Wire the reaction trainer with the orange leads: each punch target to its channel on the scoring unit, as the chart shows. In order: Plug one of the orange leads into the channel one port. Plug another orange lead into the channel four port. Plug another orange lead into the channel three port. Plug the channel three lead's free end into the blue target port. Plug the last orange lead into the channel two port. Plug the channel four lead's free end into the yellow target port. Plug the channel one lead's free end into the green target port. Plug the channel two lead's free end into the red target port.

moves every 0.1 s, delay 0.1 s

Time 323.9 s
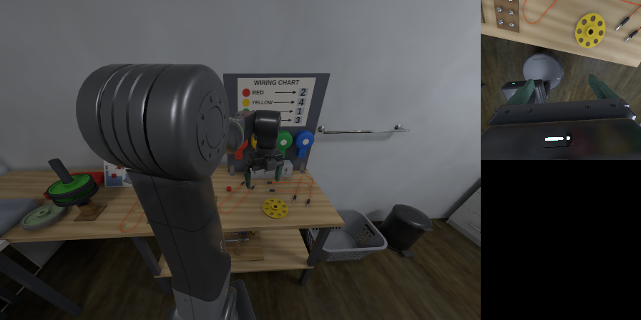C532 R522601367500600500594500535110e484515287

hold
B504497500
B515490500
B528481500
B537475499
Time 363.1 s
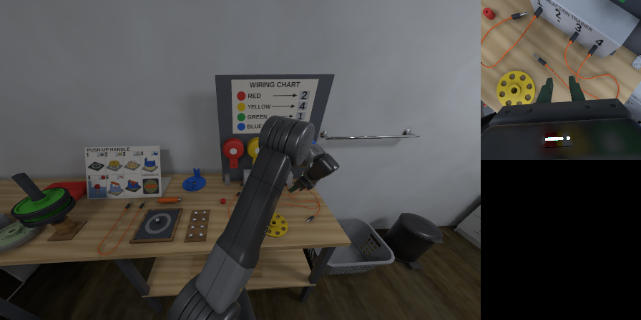C532 R570643402460587530559499581031e530543335

R527501471499460500500
R528505477500460500500
R528510484500460500500
R528514490499460500500
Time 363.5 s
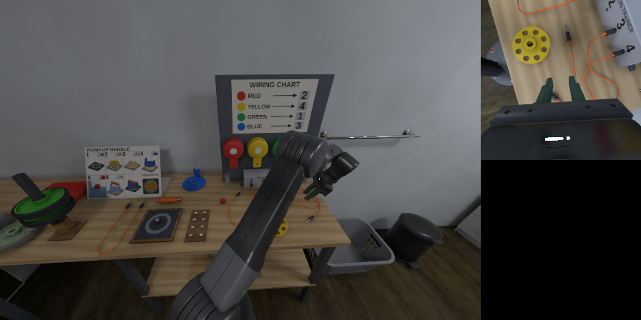C532 R583644392450587502502499600031e541557341

R527516494499461500500
R525516495500464500500
R517518493500472500500
R506520492500480500500
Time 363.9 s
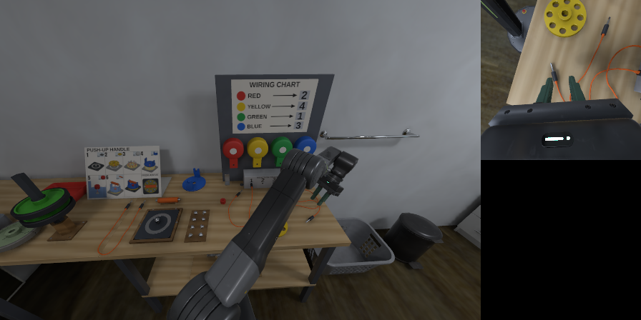C532 R593652389456586476451499587031e547574350

R498516493500489500500
R495510494
R496504496500500499500
hold
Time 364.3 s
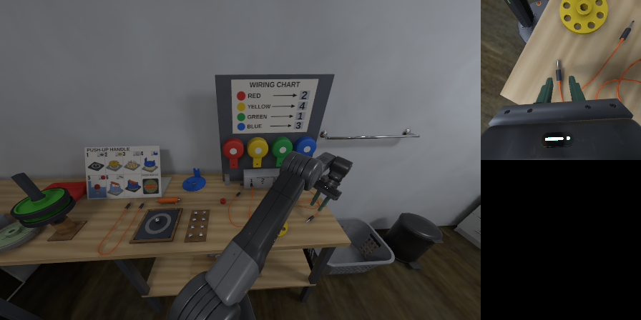C532 R593657387459587472443500582031e547574351

hold
hold
R497507495
R494515491
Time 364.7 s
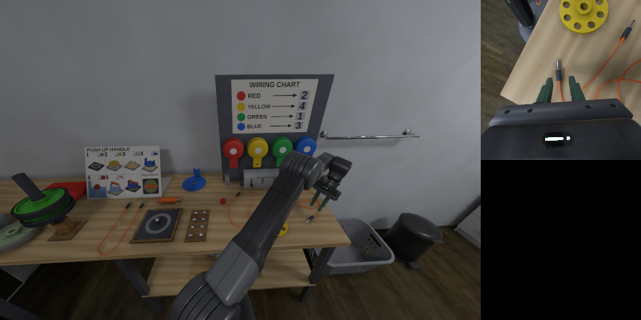C532 R592659387459587472443500582031e547574351

R494520491
R495521493
R497519495
R498515497
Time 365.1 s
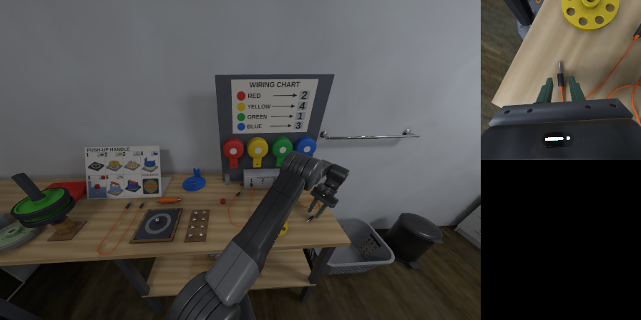C532 R590668384459587472443500582031e547575351

R499510499
R499506499
hold
hold
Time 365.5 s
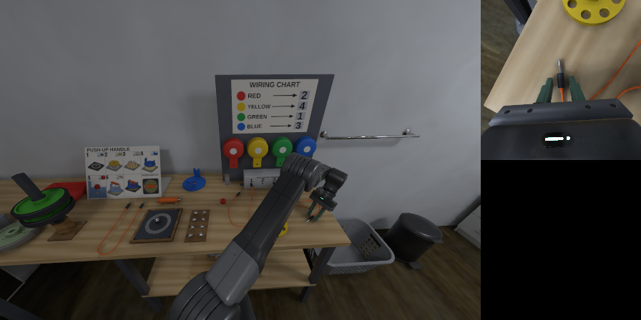C532 R590671383459587472443500582031e548576352

R500499500500499500469
hold
R499500499500500500500
hold
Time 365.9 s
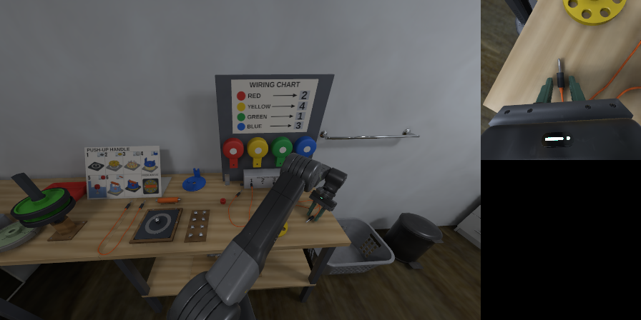C532 R590671384459587471443500582031e548577352

hold
hold
hold
hold
R500488499
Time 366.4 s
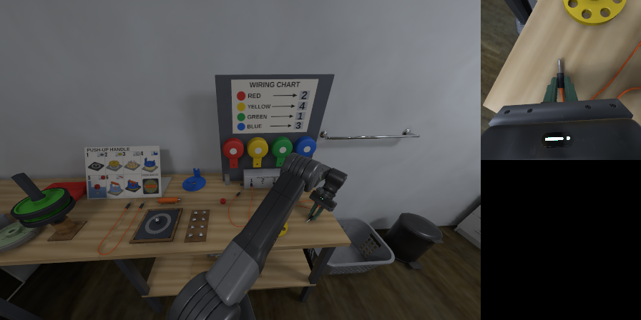C532 R590671384459587471443500582013e548576352

R500475500500502500500
R499462502500510500500
R499456506500520500500
R501461509500529500500
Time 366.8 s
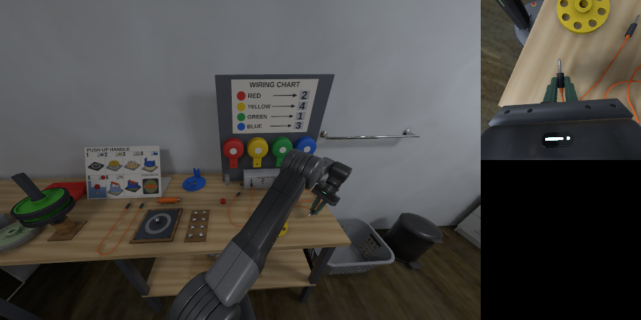C532 R590657385455587478456500590013e546569348

R502471511500535500500
R502477513500537500500
R502478515500537500500
R502479518501538500500
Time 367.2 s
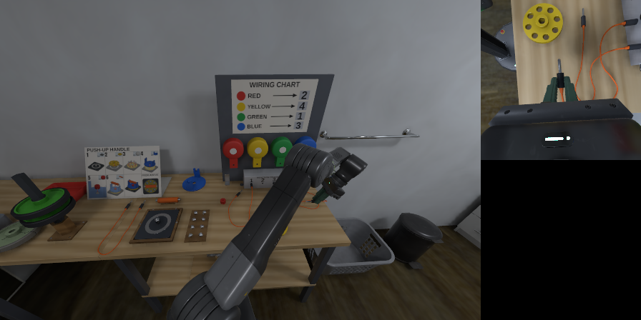C532 R591645391450587505510501599013e547561341

R503481522501538500500
R504483525500538500500
R505485530500538500500
R504487534500538500500
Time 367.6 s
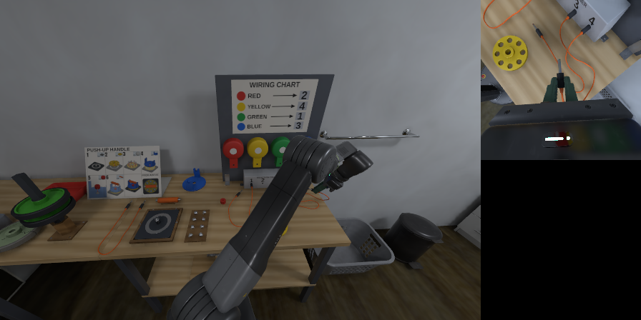C532 R593638403461587532564500577013e542553336

R505489536500538499500
R505490538500537499500
R505491538500536499500
R504492539501531499500
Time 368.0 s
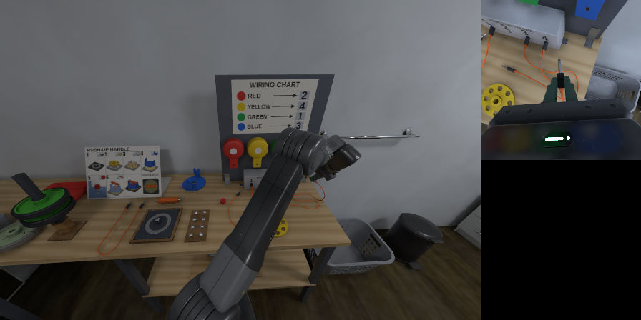C532 R596634420485587547596501530013e535549338

R502495539501523499500
R500499535500514500500
R499500528500506500500
R499500518
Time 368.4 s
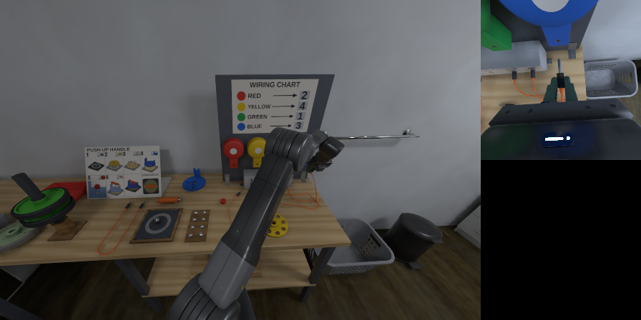C532 R596633435497587550600500506013e532553346

R498500510
R498499504
R499499500
hold
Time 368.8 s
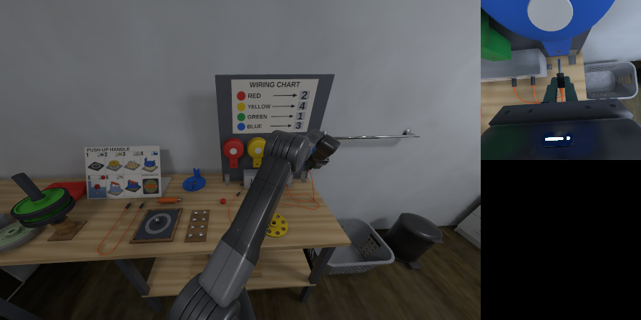C532 R596633438497587550600500506013e532555347

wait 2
R500498502
R500498505
R499499508
R498500509
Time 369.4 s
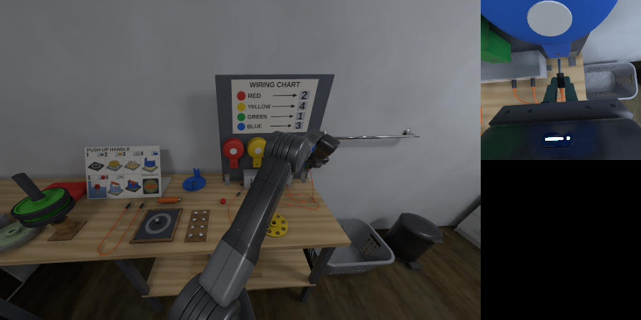C532 R596633441497587550600500506013e533557349

R499499509
R499498508
R499499505
hold
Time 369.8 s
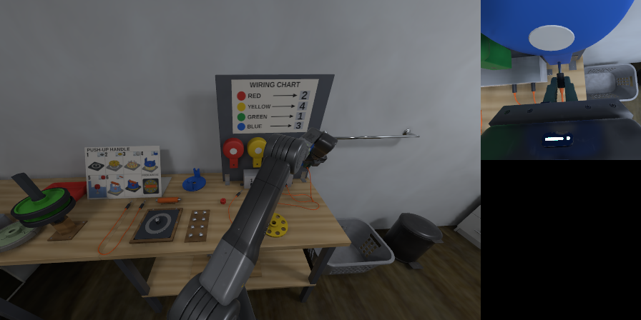C532 R596633444497587550600500506013e533560351

hold
hold
R499498504
R499498510
R499499514
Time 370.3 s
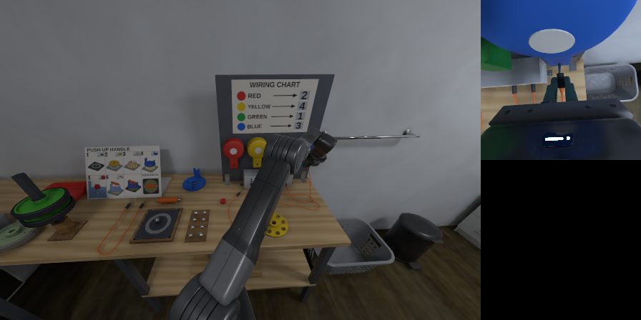C532 R595633446496587549600500507013e533561353

R499499515
R499499515
R499499516
hold
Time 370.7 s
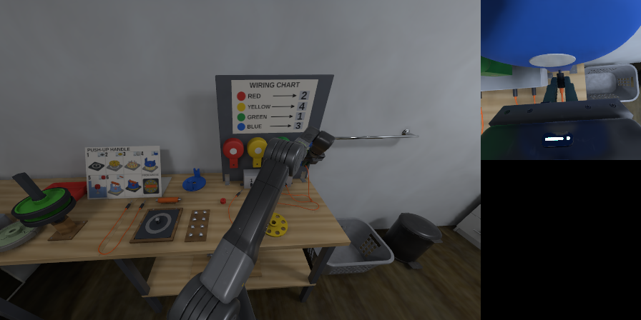C532 R595633450496588548600501507013e534566357

R500499506
R500499501
R500499496
R500499496
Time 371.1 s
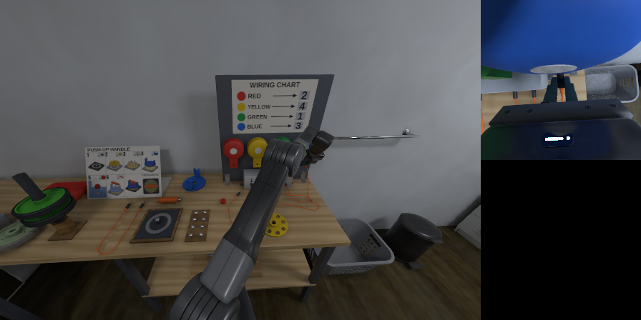C532 R595633450496587549600500507013e533564355

hold
hold
R499498498500500500518
hold
R500498499
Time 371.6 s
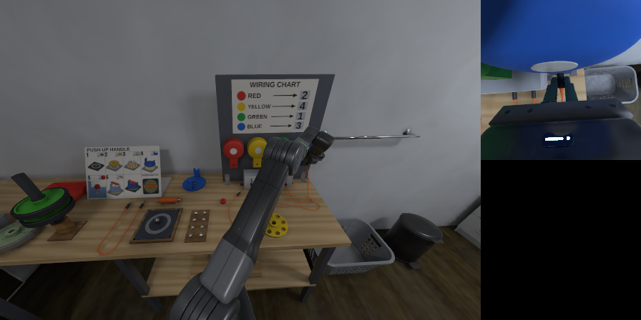C532 R595633450497587550600500506017e533564354

R500498500
hold
hold
hold
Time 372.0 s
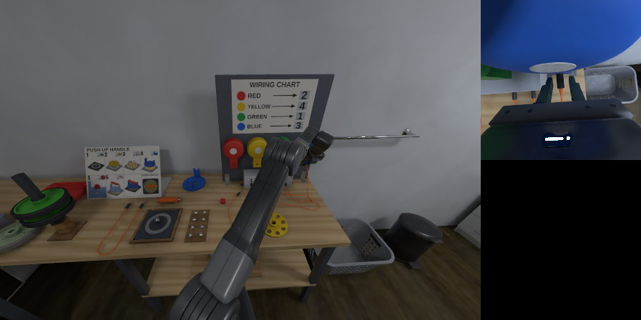C532 R595633450497587550600500506031e533564355

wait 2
R499488493
R497478486
R483472480
R465475478
R450484481
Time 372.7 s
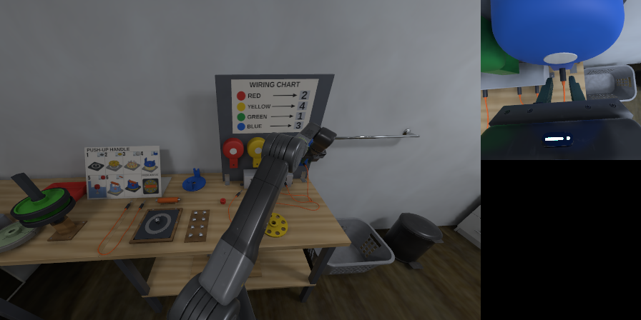C532 R590624444497587550600500506031e526551347

R441496485
R438501487499501500500
R438500486
R438500486
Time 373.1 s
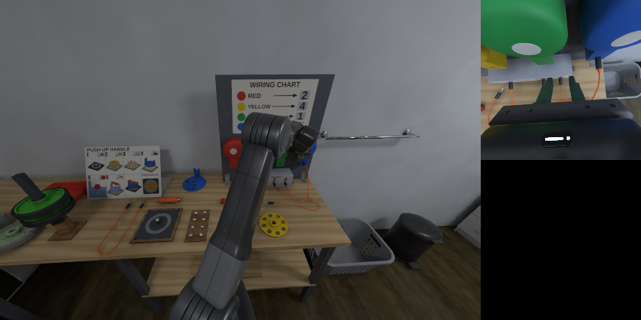C532 R565622437498587550600500505031e511536338

R438500486500500500500
R438500487
R437500486500501501500
R438500486
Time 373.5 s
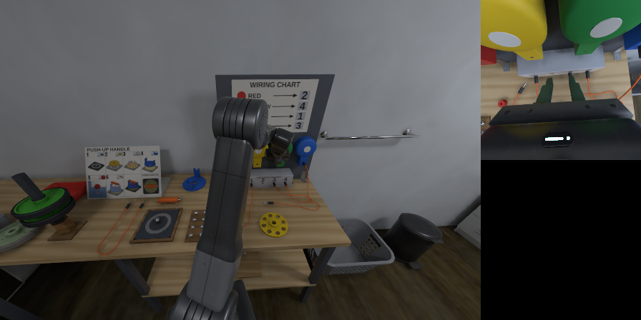C532 R537623431498587550600499505031e496527329

R438500487
R438500487500500500500
R438500486
R438500486500500500500
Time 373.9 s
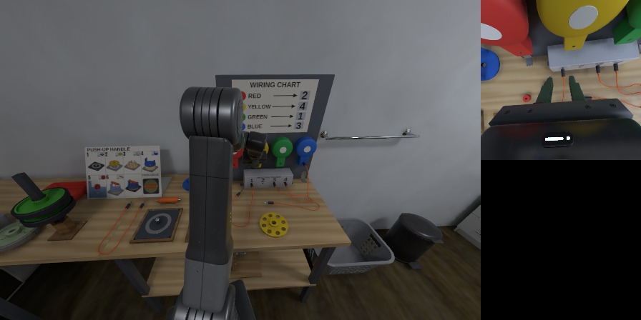C532 R510623426499587550600500504031e485522320

R438501487
R438501487500501500500
R438501487
R438502486
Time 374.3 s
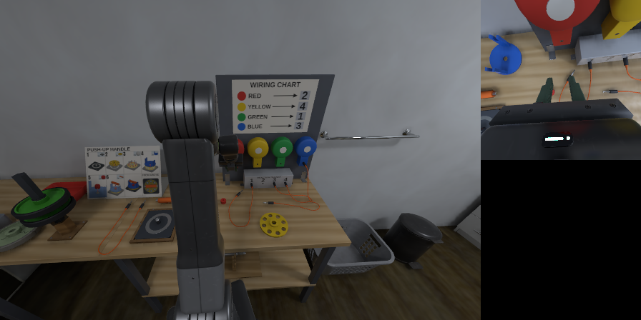C532 R482624420500587550600499502031e476520314

R438503487500500501500
R439505487
R439508487500501501500
R439510487
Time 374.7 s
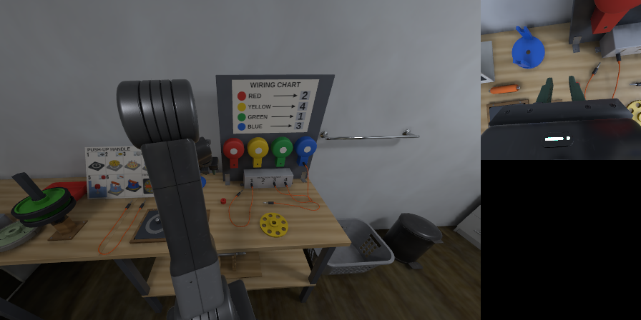C532 R455626414500587550600499502031e468521312

R439512487
R440513488500501501500
R441514488
R441517488
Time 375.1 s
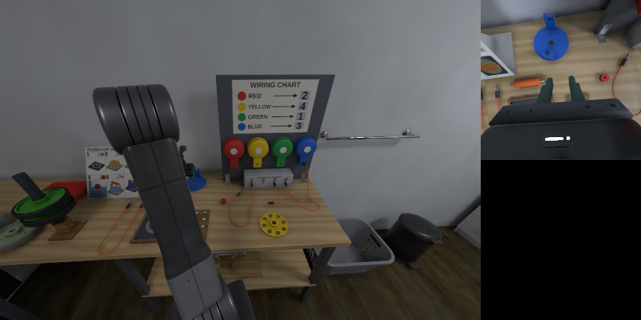C532 R428631408500587550600500500031e456524315

R442519488
R442519488500501500500
R443520488
R442520488500501501500
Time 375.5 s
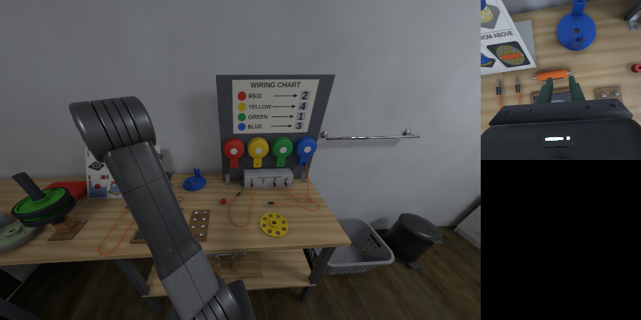C532 R401640403501586550600499499031e440531318

R443519488
R445518488
R448518489500501500500
R461520496
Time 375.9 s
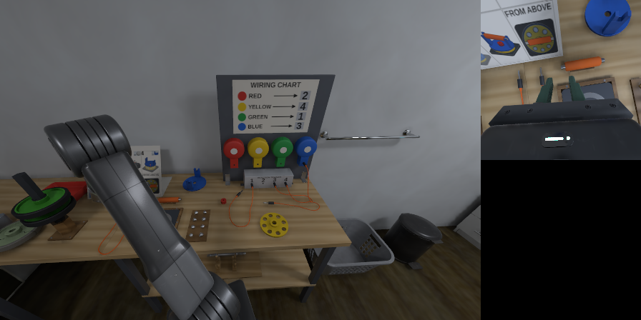C532 R376649397502587550600499498031e423541319

R475520504
R489515507
R498509507
R502504504500500501500
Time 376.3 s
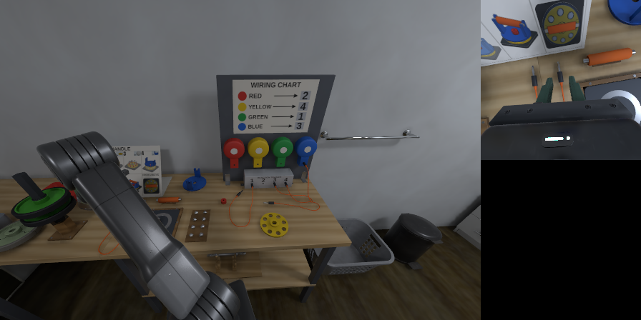C532 R366657399502587550600499497031e417548322

hold
hold
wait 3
R502499500
hold
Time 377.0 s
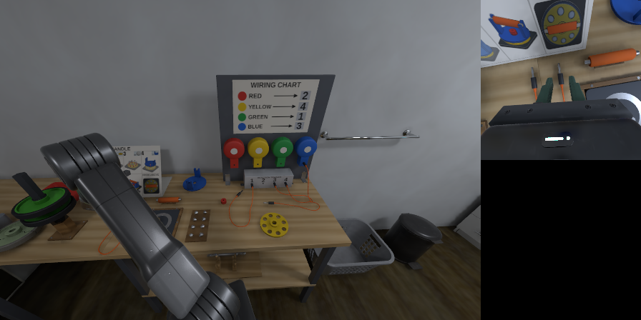C532 R366658399502587550600500497031e417548322

R502499499
hold
hold
R501506502500498500500
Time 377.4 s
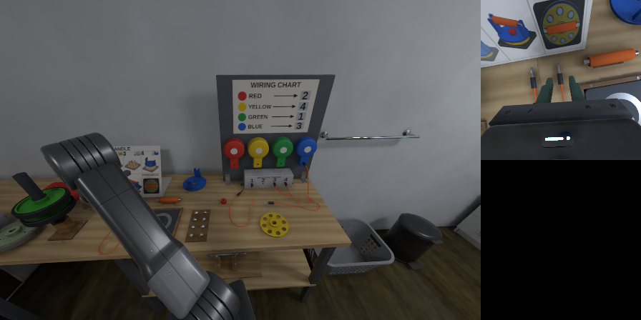C532 R367658399502587550600500497031e417548322

R500515503500496500500
R500521503500496500500
R500521503500497501500
R501518501500498501500
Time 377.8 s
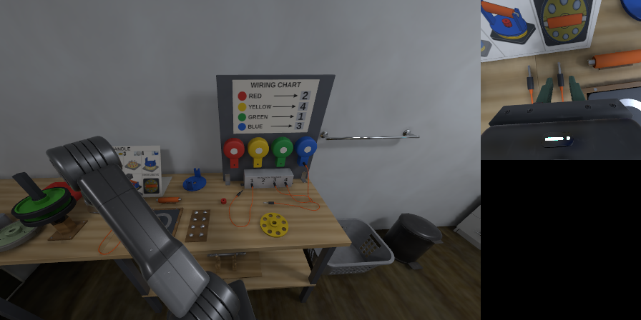C532 R366666401499587550600500502031e415552326

R501513500
R501509499
R501505499
R501502499
